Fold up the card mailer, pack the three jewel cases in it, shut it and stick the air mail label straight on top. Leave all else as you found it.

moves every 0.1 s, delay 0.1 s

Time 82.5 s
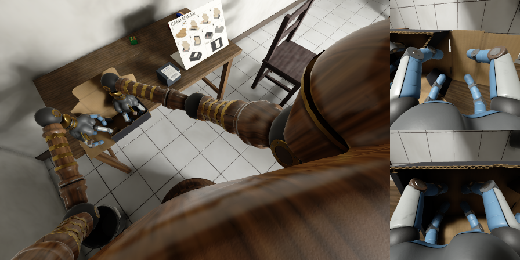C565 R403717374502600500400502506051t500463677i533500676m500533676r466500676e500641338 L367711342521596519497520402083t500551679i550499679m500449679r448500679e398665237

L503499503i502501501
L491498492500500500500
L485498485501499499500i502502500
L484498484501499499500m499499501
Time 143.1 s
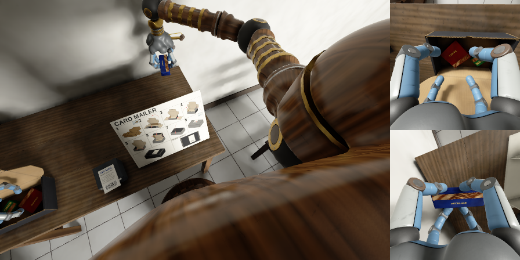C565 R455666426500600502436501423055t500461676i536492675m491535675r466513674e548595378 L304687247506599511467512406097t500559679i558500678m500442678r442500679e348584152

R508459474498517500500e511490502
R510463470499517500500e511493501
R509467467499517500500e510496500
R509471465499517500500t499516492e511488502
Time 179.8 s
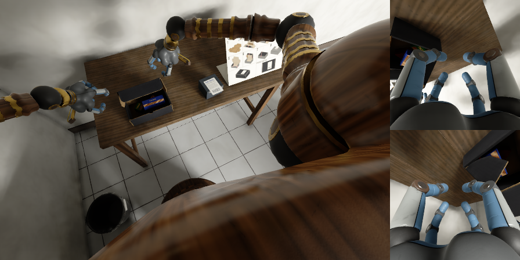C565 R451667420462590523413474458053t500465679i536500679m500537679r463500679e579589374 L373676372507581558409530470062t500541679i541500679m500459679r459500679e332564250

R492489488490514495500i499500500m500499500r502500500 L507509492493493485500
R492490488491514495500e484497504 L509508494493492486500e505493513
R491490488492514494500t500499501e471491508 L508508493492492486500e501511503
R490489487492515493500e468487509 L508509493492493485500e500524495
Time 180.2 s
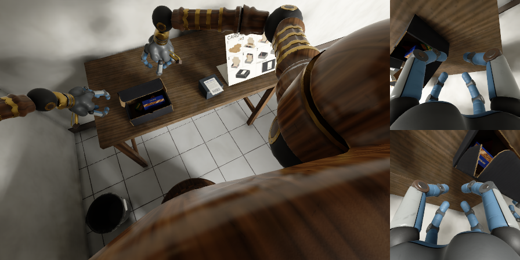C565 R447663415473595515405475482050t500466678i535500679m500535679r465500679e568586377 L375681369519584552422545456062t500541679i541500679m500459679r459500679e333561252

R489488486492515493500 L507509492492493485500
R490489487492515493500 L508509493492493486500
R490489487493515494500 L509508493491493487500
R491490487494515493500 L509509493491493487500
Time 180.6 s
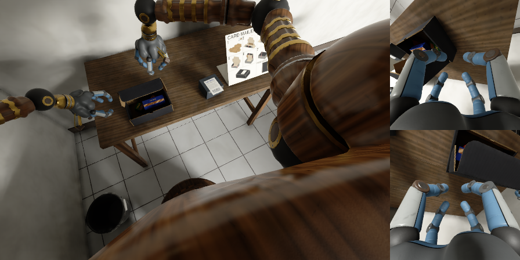C565 R443658409486599508401485508051t500465679i535500679m500535679r465500679e556580381 L379685366532584544439554442062t500541679i541500679m500459679r459500679e333570249

R488492485494515493500 L508509494491492487500
R482494483494515493500e461493501 L508509494490492487500
R474500480496512493500 L508509493490493487500
R466509477498507496500 L508509494490493487500e506523503
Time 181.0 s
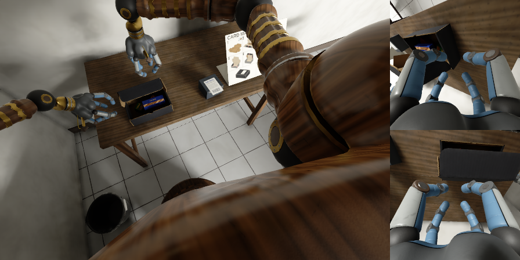C565 R436655402497600501405497531051t500465679i535500679m500535679r465500679e543578382 L383689363544582536458554427062t500541679i541500679m500459679r459500679e333581246

R463517475499502498500 L509511494489493487500e508523509
R465519475498500499500 L513512497489494488500
R476519474495500499500 L518515500491495491500
R495518475491500497500 L521518504495497495500
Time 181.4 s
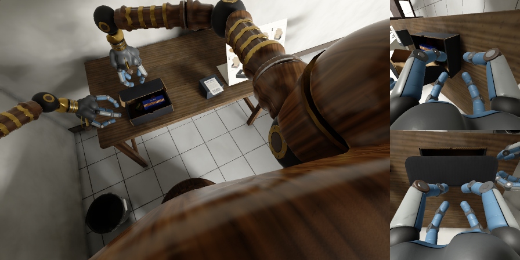C565 R420663391502600497406503535051t500465679i535500679m500535679r465500679e524581379 L388695361557577528476548415062t500541679i541500679m500459679r459500679e336591248

R506513481491500496500i501500500e489510495 L521517506498498498500
R506510489 L515514505
Ri511495505 L507512502
Ri507499502 L504511500m500499500e506508508
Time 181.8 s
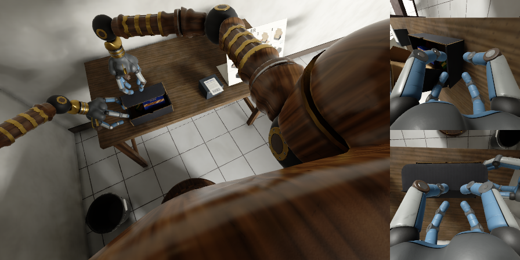C565 R420668384506599488407510535051t500465679i532499678m500535679r465500679e519585377 L395702363559576527480546413061t500541679i541500679m500460679r459500679e340598253

L502508500
R502499500 Lm498500500
Ri499500500 Li497502500m497501500
Lm496502500
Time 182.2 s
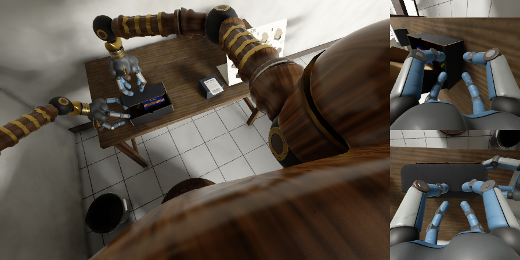C565 R420668385506599488407510535051t500465679i538499679m500535679r465500679e519586378 L395704364560575527481547414063t500541679i543498679m503458679r459500679e341600254

Ri497501499 Li496503499
Ri496501499 Li495504499m495502500
R502501499i496501499 Lm494502501
R506507491506500503500i496501499
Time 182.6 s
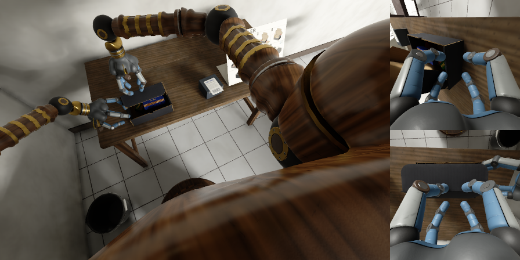C565 R420668385506599488407510535051t500465679i537499679m500535679r465500679e519586378 L395704364560575528481547414062t500541679i543498679m502459678r459500679e341600254

R510514482513500506500i496501499 Li494504499
R512516480516500507500 Li494504499m493501501
R510515483517500508500e520502503 Li493505499m493501501
R507514487517500508500i496502499 Lm493501501
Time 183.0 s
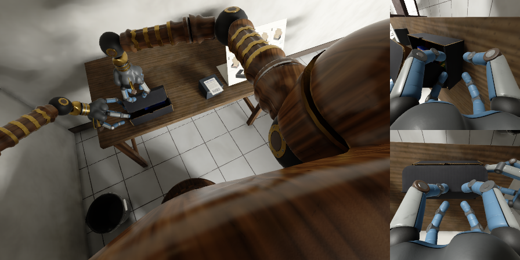C565 R423673378497600507406495535051t500465679i535499679m500535679r465500679e527588379 L395704364560575528481547414062t500541679i542499679m502459679r459500679e340600254

R506512491517500507500
R505511494517500507500 Li494505499m493501501
R505511494517500507500i497502500
R505511494517501507500 Li493505499
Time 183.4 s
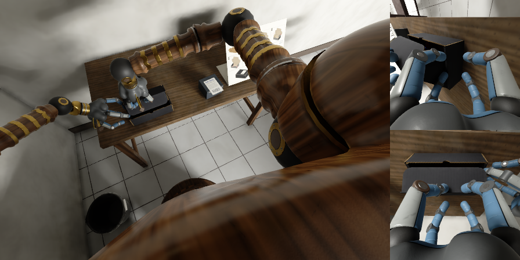C565 R424677375486594531408476531051t500465679i534499678m500535679r465500679e533589380 L395703365560575528481547414061t500541679i542499679m501460679r459500679e340600254

R504512495517501508500i497502501e498511497
R502515498514500506500i498502501e497511497 Lm492500500
R501517502511500504500e495512496 Li493506498
R501519503510501504500i501502501
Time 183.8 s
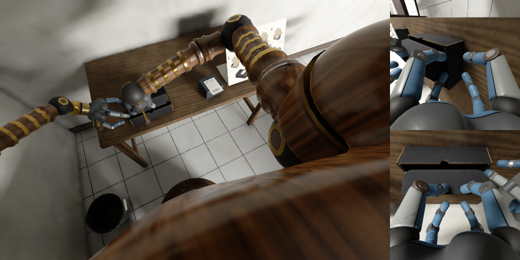C565 R425681373476583550411461524051t500465679i532499678m500535679r465500679e533593379 L395703365560575528481547414062t500541679i541499679m500460679r459500679e340600254

R502519500510501505500i501503501
R504518495512501505500 L501507499
R505517493513501505500i502502501m500499500
R505516492512500505500 Lm492499501
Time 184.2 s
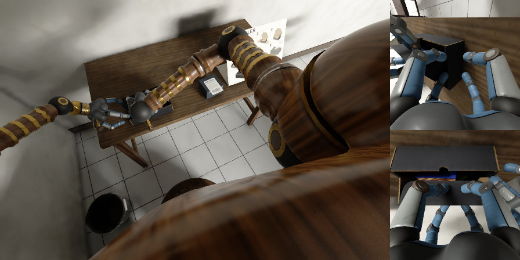C565 R426689372471572563414451517051t500465679i533500679m500536679r465501679e531600376 L395703365560575528481547414061t500541679i541499679m500460678r459500679e340600254

R505514491510500505500e493515493
R505511490501500501500r501498500e496506497 Li493506498
R506508490491500496500i501502500m502497499r502498500
R504504493491501496500r504497500 L499501498
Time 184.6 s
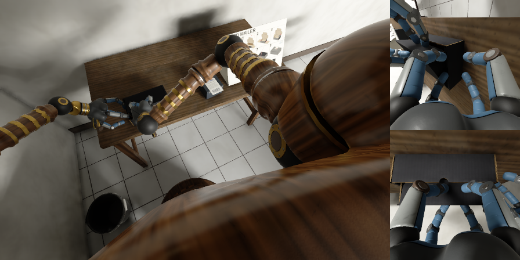C565 R427694369469567568416447513053t500465679i536500680m498537680r462502680e529606373 L395703365560575528481547414061t500541679i541499679m500460679r459500679e340600254

R502502496495500498500r505497499 L496494497i493507497
R502505497496500498500m503496498r505496498 L490486495i494506498m494499501
R503509497494500497500m503496499 L484479492i502498500m502500500
R503512496494500497500i500499500r505497498 L478475489i505495502m506501499e491483490
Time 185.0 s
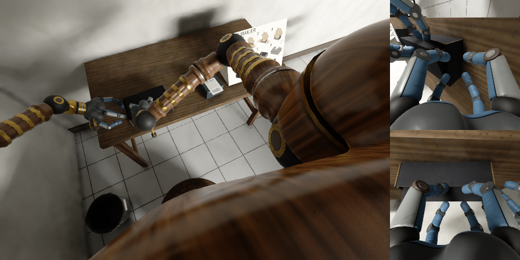C565 R428696366472574561414452518051t500465679i533504678m499535679r464501680e531605373 L392699362559576527480546413063t500541679i535506677m493458680r459500679e339597251

R503514496495500498500i503497501 L476475487i506495502m506501499e491483488
R503514497496500498500i507496503m503497499 L484484491
R503514499i511494505 L495495498m502500500
R503515501i515492508m503498499r505497498 L501500501
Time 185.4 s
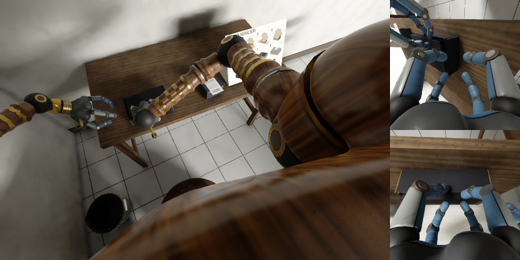C565 R428699366473578556413455521050t500465679i524509673m499534679r464500680e532606374 L383691359558577527480546413062t500541679i540500679m499459679r459500679e335591246

R503516501i518490509
R503515502i522488511m504498499r507497497
Ri526485513r508496497
Ri530483514
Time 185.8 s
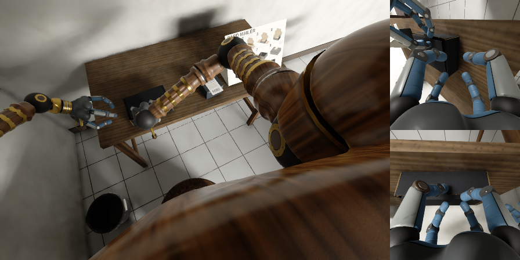C565 R428701365472578556413455521050t500465679i521511670m500534678r464500679e532608374 L383692359559576527480546413062t500541679i541500679m500459679r459500679e335591247

Ri533482515r507497498
R504513503i537480516r507497498
Ri540478516m502499500r507497498
Ri543476516 L501499501
Ri544475514m500500501 L501499502
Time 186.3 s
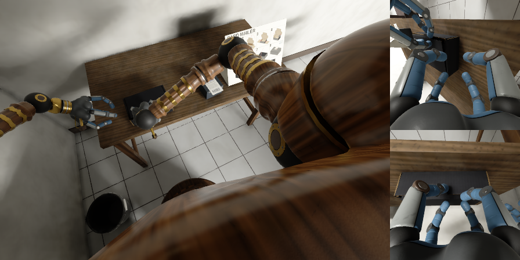C565 R428700365472578556413454521049t500465679i521511671m502533678r466500678e532608374 L383692359559576527480546413062t500541679i541500679m500459679r459500679e335591247

Ri546473514m498501501
Ri548472513
Ri550471513m498501500r503498499
Ri552469512r502499499
R504512503498501495500i554468512
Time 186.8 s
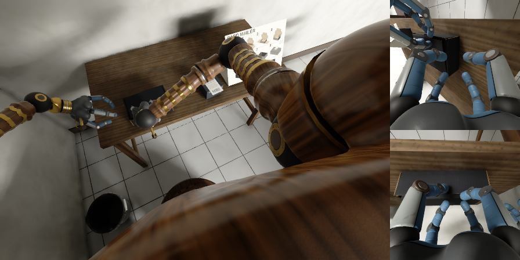C565 R428700365472578556414454521049t500465679i521510672m501534679r468498678e533608374 L383691360559576527480546413062t500541679i541500679m500459679r459500679e335591248

R504504502492501493500i556467511r500500499e495492503
R504501501488501492500i556466510r497501501e497488505
R504504501489500492500i553467507r496502502
R503507502491500492500t500501499i547473504
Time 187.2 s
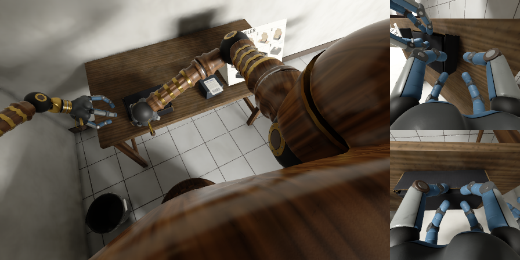C565 R428697365476585547412461526051t500464679i534498676m500535679r469498677e534603375 L383691359559576527480546413062t500541679i541500679m500459679r459500679e335591247

R502507505492500493500i533484503
R500499501491500495500i475514499r499500500
R501497500489500494500i461522498
R502499499489500495500i466519497r499500500e495493502
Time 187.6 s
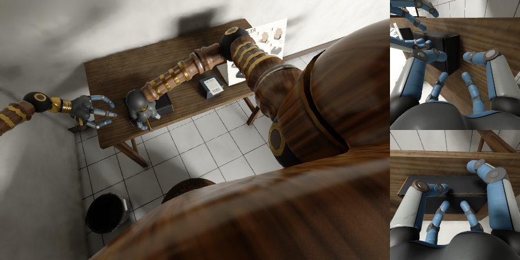C565 R429699364485593533409474531050t500465679i570476682m500535679r466500679e534601375 L383691359559577527480546413062t500541679i541500679m500459679r459500679e335590246

R501502499i483512497
R501505500i493508498
R501506500i497505499
R502505500
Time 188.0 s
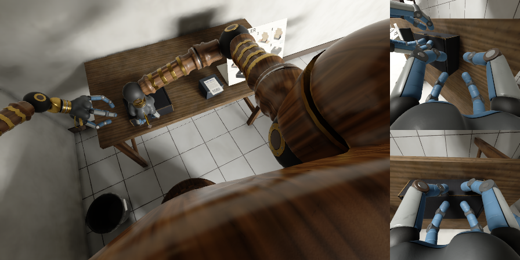C565 R429700364489596524408481533050t500465678i536498679m500535679r465500679e532599376 L383691359559577527480546413062t500541679i541500679m500459679r459500679e335590246

hold
hold
hold
R501502499e503515494
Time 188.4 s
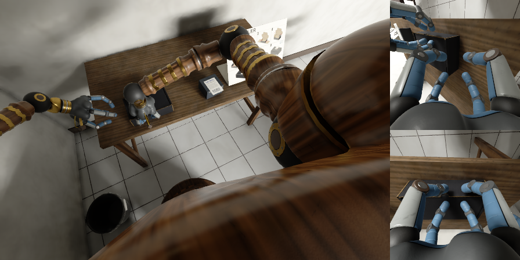C565 R429700364489596524408481533050t500465678i535500679m500535679r465500679e533600376 L383691359559576527480546413062t500541679i541500679m500459679r459500679e335590246

Re508529489
Re510534486
Re509535484
Rm501501500r500500501e508534483
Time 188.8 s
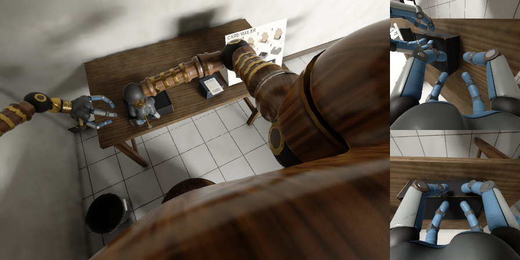C565 R429701364489596524408481533050t500465678i535500679m500535679r465500679e536610372 L383691359559576527480546413062t500541679i541500679m500459679r459500679e335591246

Re506534481
Re505534479
Re504533478
Re503531478
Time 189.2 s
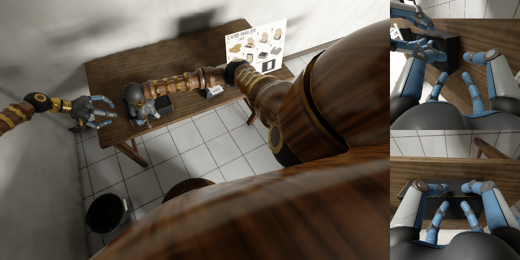C565 R429701364489596524408481533050t500465678i535500679m500535679r465500679e540624364 L383691359559576527480546413062t500541679i541500679m500459679r459500679e335591246

R501502500500500500500e501530477
Re500529475
Rm499500500e499528474
Rm499499500e498527474
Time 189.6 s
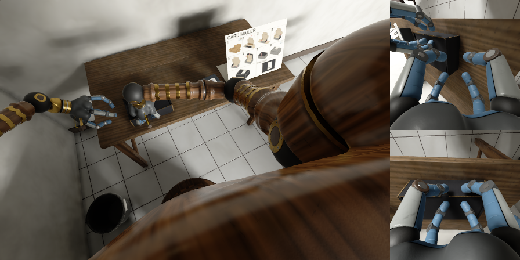C565 R429701364489597524407482533050t500465678i535500679m501535679r465500679e541637354 L383691359559576527480546413062t500541679i541500679m500459679r459500679e335591246

Re497525474
Re496524474
Re495522473
Re493520473
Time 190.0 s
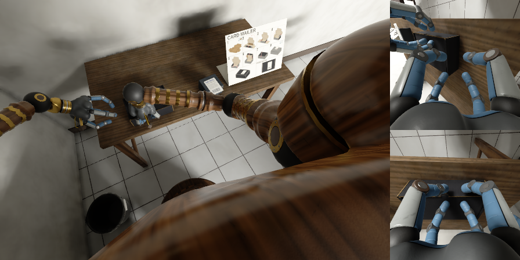C565 R429700364489596524407482533050t500465678i535500679m500535679r465500679e540648343 L383691359559576527480546413062t500541679i541500679m500459679r459500679e335591246

Re493519474
Re492518474
Re491516474
Re491514475
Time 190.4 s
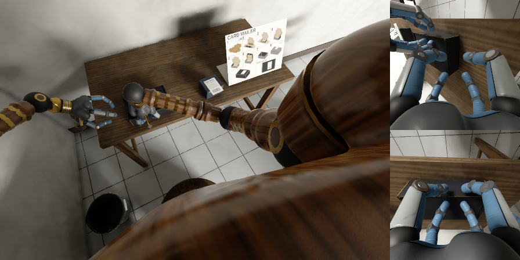C565 R429700364489596524407482533049t500465678i535500679m500534679r465500679e537656332 L383691359559576527480546413062t500541679i541500679m500459679r459500679e335591246

Re490512476
Re490511477
Re490510479
Rr499500500e490508480
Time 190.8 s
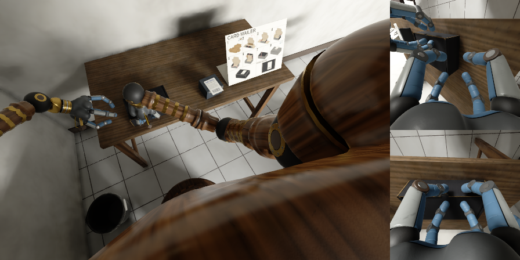C565 R429700364489596524407482533049t500465678i535500679m500534679r465500679e534662321 L383691359559576527480546413062t500541679i541500679m500459679r459500679e335591246

Rm501501500e490507481
Re491506482
Rr499500501e491505484
Rm501501501e491504486
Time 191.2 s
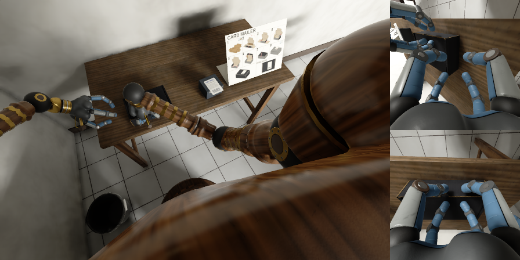C565 R429701364489596524407481533049t500465678i535500679m500534678r465500678e530665312 L383691359559576527480546413062t500541679i541500679m500459679r459500679e335591246

Re491504487
R502502500e492503488
Re494501492
hold
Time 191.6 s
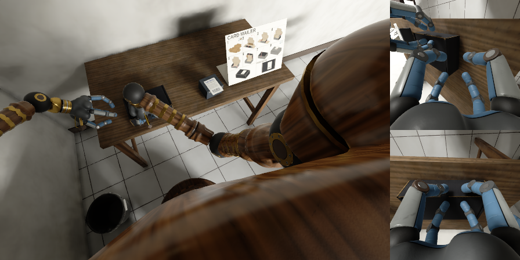C565 R429700365489596524407481533050t500465678i535500679m500535679r465500679e526667306 L383691359559576527480546413062t500541679i541500679m500459679r459500679e335591247

hold
hold
R504491498499501500500
R506480496499503501500t500502500i497500500m500498500r502500500
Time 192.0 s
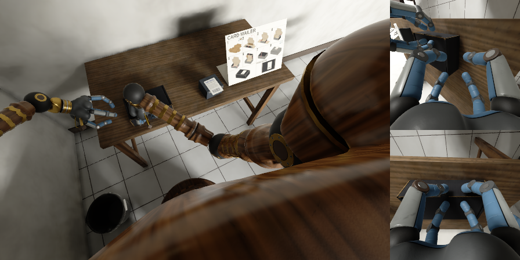C565 R430700364489596524408481533050t500465678i535500679m500535679r465500679e526668305 L383691359559576527480546413062t500541679i541500679m500459679r459500679e335591247

R508480493501509504500t500504500i495500500m500495500r506500500
R511488490503514506500m500494500
R511494489504516508500t500504501i495500500m500495500r506500500
R511496489504516508500t500502499i496500498m500496498r505500498
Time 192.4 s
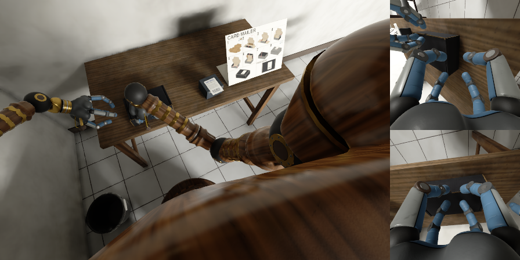C565 R433693361486595528415474546042t500469678i531500679m500530679r469500679e528669300 L383691359559576527480546413062t500541679i541500679m500459679r459500679e335591246

R511497490503515508500t500509496i486500494m500486493r515500493
R510498490503515509500t500502499i498500499m500497499r503500499
R510498490503515509500t500506498i492500497m500491497r509500497
R511498490503515509500t500509496i488500494m500488494r512500494
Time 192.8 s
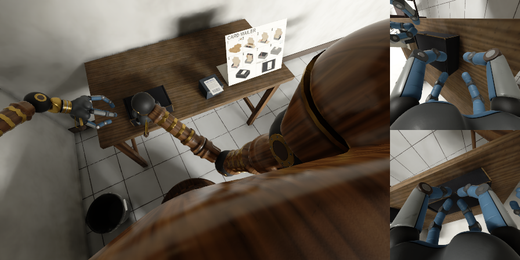C565 R437692357481591536433461563028t500475677i523500676m500522676r479500676e532672287 L383691359559576527480546413062t500541679i541500679m500459679r459500679e335591246

R511498490503515510500t500497502i505500503m500506503r494500503
R510497489502515510500
R510497489502514510500
R511498490503514511500
